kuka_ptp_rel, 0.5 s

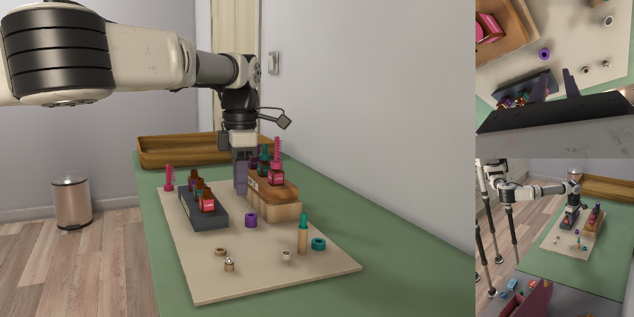R joints 36 101 -93 100 -80 85 -123, 738 127 109, 0 0 -100, 11 -99 0, 31. Torso joints 633. Base. Camera 705 -551 355, 4 96 -27, 100 -4 0

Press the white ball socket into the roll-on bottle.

PTP_REL {A1 5.41, A2 -3.39, A3 -3.26, A4 -10.06, A5 -2.82, A6 -1.67, A7 -10.61}
